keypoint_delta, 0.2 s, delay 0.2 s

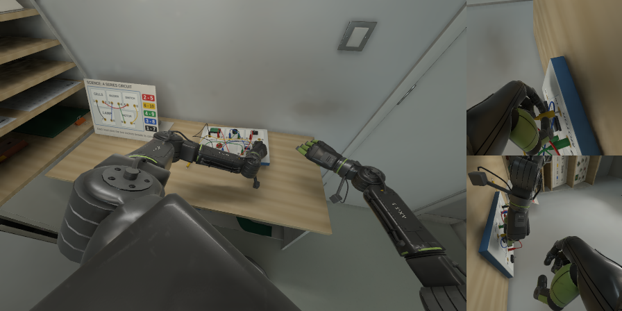R 283 475 418, -13 56 82, -85 -49 20, 9, tips 18 30 106, 18 64 107, 6 43 74, -10 40 66, -21 39 60. L 93 583 523, -34 53 78, -91 3 -42, 1, tips 18 -34 107, 19 -56 108, 7 -45 65, -10 -43 57, -22 -42 52. Base. Head 40 50. Camera 640, 0 77 64, 100 0 0

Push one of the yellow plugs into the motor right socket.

R500500500504502499496498501t500500500i500500500m500500500r500500500l500500500 L501502499503499501495499498t501496499i501504498m500500500r500500500l500500500 B500500500
